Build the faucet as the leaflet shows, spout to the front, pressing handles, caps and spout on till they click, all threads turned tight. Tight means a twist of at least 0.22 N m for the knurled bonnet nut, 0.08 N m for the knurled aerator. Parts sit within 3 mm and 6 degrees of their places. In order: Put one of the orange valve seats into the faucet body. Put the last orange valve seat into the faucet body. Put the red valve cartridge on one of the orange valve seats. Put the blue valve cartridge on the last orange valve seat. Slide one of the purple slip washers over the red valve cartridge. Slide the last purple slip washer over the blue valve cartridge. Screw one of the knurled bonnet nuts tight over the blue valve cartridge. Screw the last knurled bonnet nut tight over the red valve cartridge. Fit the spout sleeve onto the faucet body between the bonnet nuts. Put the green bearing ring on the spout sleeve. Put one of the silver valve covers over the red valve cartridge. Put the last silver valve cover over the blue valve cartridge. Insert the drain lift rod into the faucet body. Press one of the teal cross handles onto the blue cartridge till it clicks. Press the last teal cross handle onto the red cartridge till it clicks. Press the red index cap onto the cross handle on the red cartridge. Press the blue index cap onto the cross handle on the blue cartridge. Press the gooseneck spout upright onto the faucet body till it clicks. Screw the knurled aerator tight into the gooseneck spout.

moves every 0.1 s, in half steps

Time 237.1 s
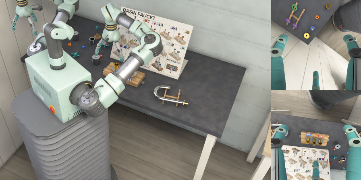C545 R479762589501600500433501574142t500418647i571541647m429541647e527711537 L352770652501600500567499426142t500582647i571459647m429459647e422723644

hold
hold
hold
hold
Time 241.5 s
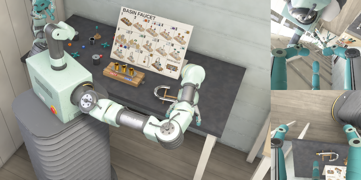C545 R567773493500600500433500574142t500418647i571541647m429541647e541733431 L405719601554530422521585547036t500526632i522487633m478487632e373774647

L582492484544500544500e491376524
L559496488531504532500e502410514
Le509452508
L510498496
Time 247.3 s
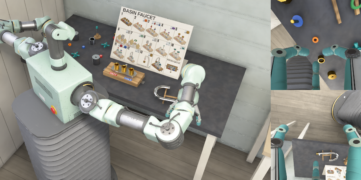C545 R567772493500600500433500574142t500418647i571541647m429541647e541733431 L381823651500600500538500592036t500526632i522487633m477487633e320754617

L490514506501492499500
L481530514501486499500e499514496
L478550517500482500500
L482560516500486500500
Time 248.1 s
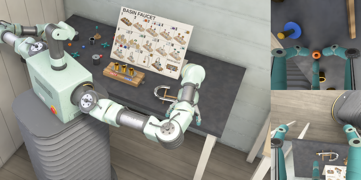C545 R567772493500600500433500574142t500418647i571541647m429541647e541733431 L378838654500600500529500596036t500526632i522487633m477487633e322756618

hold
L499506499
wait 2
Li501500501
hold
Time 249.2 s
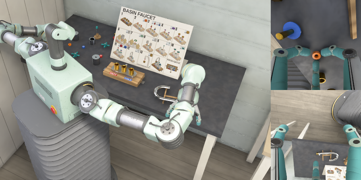C545 R567772493500600500433500574142t500418647i571541647m429541647e541733431 L377838654500600500529500596025t500520633i518490633m482490633e322756618

Lt500500499i498501499m502501499
Lt500499498i496502497m504502497
hold
Lt500497498i495503497m505503497
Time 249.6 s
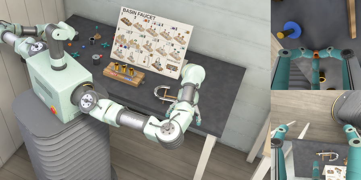C545 R567772493500600500433500574142t500418647i571541647m429541647e541733431 L378838654500600500529500596015t500516632i513493631m487492631e322756618

Lt500497499
hold
hold
L499468499t500497498
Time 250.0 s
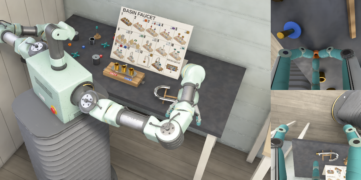C545 R567772493500600500433500574142t500418647i571541647m429541647e541733431 L378838654500600500529500596015t500516632i513493632m487493632e322756618

L506444498
L543438488
L586452477500504500500
L625464469500506500500
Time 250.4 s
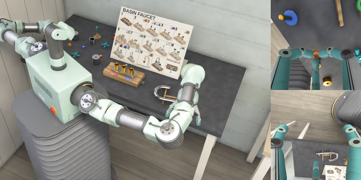C545 R567772493500600500433500574142t500418647i571541647m429541647e541733431 L386829652500600500530500595015t500516632i513493632m487493632e323754621

L642468465500508500500
L647470464500508500500
L648470462500508500500
L647470461500508500500e638462586
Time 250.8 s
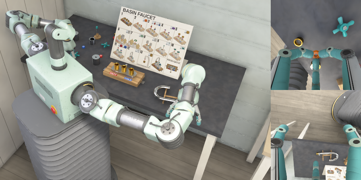C545 R568772493500600500433500574142t500418647i571541647m429541647e541733431 L412824647499600500535500594015t500516632i513493632m487493632e341749637

L647468461501508499500e647458578
L645468462500508497500e656458565
L647470464499508499500
L647470464499508499500
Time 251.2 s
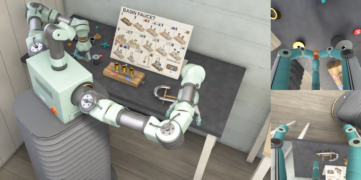C545 R567772493500600500433500574142t500418647i571541647m429541647e541734431 L437819640500600500539500592015t500516632i513493632m487493632e366743649

L647468464
L645468462500506500500
L645470462500508500500
L647472464499508499500
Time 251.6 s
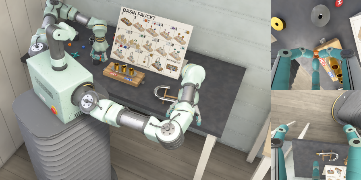C545 R568772493500600500433500574142t500418647i571541647m429541647e541734431 L463814634499600500543500590015t500516632i513493632m487493632e394739652

L642476465500508497500
L617488469500506497500
L585500475
L546504486
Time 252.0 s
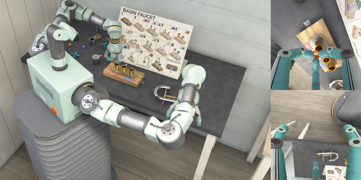C545 R568772493500600500433500574142t500418647i571541647m429541647e541734431 L482813629500600500546500589015t500516632i513493632m487493632e415738650

hold
hold
hold
hold
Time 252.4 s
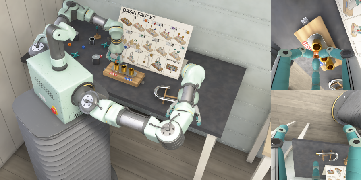C545 R567772493500600500433500574142t500418647i571541647m429541647e541734431 L484813629500600500546500589015t500516632i513493632m487493632e418738649

hold
hold
hold
L497498503
L496498504
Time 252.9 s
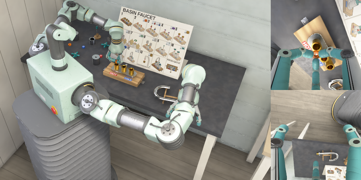C545 R568772493500600500433500574142t500418647i571541647m429541647e541734431 L484813629500600500546500589015t500516632i513493632m487493632e418738649

hold
hold
hold
L496506504
L494516508499500501500
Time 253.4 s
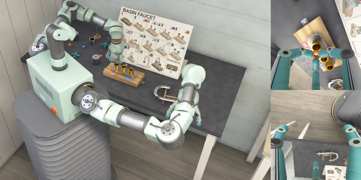C545 R568772493500600500433500574142t500418647i571541647m429541647e541734431 L484813629500600500546499589015t500516632i513493632m487493632e417738649

L492524509
L494526505
L496522501
L497518500
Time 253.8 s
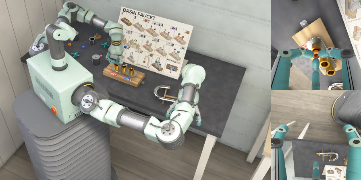C545 R568772493500600500433500574142t500418647i571541647m429541647e541734431 L483818631500600500546501589015t500516632i513493632m487493632e417741649

hold
hold
hold
hold
Lt500498499i498501499m502501499
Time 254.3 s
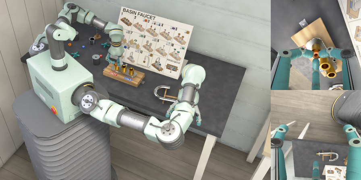C545 R568772493500600500433500574142t500418647i571541647m429541647e541734431 L483819631500600500546500589015t500516632i513493632m487493632e418742649

Lt500501500i499500500m501500500
Lt500502500i501499500m499499500
Lt500503500i503498500m497498500
Lt500505500i506497500m494497500
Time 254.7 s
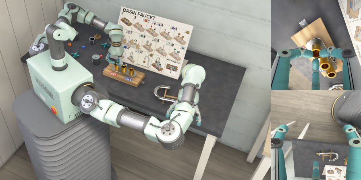C545 R568772493500600500433500574142t500418647i571541647m429541647e541734431 L483819631500600500546500589019t500518632i515492632m485491632e418742649

Lm495497501
Li504498501m496498501
Lt500502501
hold
hold
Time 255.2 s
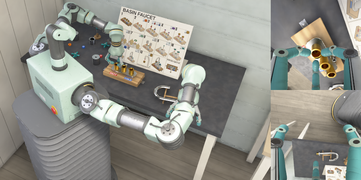C545 R568772493500600500433500574142t500418647i571541647m429541647e541734431 L483819631500600500546500589029t500523633i519489632m481489632e418742649

L497460500t500504500i503498500m497498500
L491428505
L464432529501492499500
L430468557500482500500e427480514
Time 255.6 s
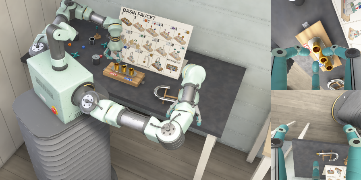C545 R568772493500600500433500574142t500418647i571541647m429541647e541734431 L481810633500600500544500590035t500526633i522488632m478487632e415737650

L402502582500472500500e398498518
L390514592500468500500
L385518596500468500500
L385516596500468500500
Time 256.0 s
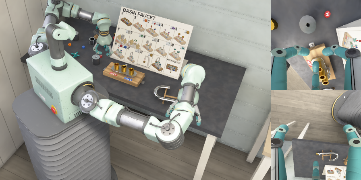C545 R567772493500600500433500574142t500418647i571541647m429541647e541733431 L462813649500600500527500596036t500526633i522487633m478487632e396737652

L386516598500468500500
L385516596500468500500
L385516596500468500500
L385516596500468500500
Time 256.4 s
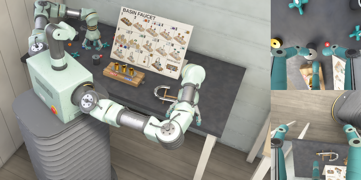C545 R567772493500600500433500574142t500418647i571541647m429541647e541733431 L443816666500600499508501600036t500526633i522487633m478487632e377741651

L385516596501466501500
L387516595501466501500
L387516595501468501500
L388516597500468500500e462506488
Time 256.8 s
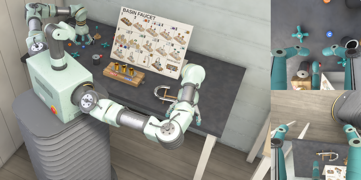C545 R567772493500600500433500574142t500418647i571541647m429541647e541733431 L424819682500600499488501599036t500526633i522487633m478487632e365744648

L388516597500468500500e474506491
L390516592501468501500
L406512578501474501500
L428508558503480500500
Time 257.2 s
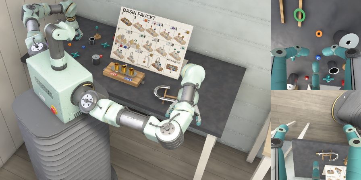C545 R567772493500600500433500574142t500418647i571541647m429541647e541733431 L406822698500600499471501596036t500526633i522487633m478487632e361745647

L460502533
hold
L496498501
hold
hold
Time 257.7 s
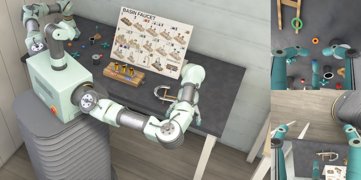C545 R567772493500600500433500574142t500418647i571541647m429541647e541733431 L403823701500600500468500595036t500526633i522487633m478487632e360746647

L499496499
L492504499500498500500
L477518499
L472534498
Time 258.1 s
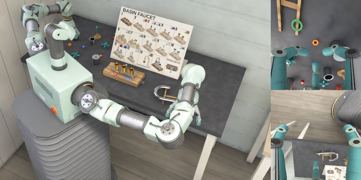C545 R567772493500600500433500574142t500418647i571541647m429541647e541733431 L401825701500600500467500595036t500526633i522487633m478487632e360747647

L479548497500498500500
L490554498t500497499i499501499m501501499
L499554499t500495498i496502498m504503498
L499546499t500498500i499500500m501501500
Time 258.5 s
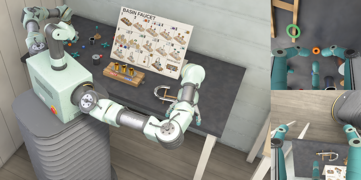C545 R567772493500600500433500574142t500418647i571541647m429541647e541733431 L399834701500600500467500594030t500523631i520488631m480489631e360750647

L499532499t500498499i497501499m503501499
L497520497t500497499i496502498m504502498
L500508497500500500500t500499501i499501501m501500501
Lt500500501i499501500m501501500
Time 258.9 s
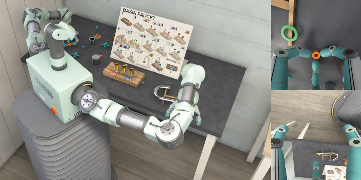C545 R567772493500600500433500574142t500418647i571541647m429541647e541733431 L399838701500600500467500594026t500521632i518489631m482489631e361752647

Li502499502m498499502
Lt500493500i494503501m506503501
L499496499t500499500i499500500m501500500
Lt500497499i496503498m504503498
Lt500497500i496503500m504503500
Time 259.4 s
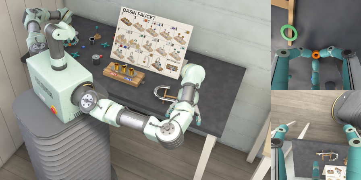C545 R567772493500600500433500574142t500418647i571541647m429541647e541733431 L399838701500600500467500594021t500519632i516491632m484491632e362752647

Li497502501m503502501
Lt500497501i497502501m503502501
Lt500501500i499500500m501500500
Lt500499499i497502498m503502498
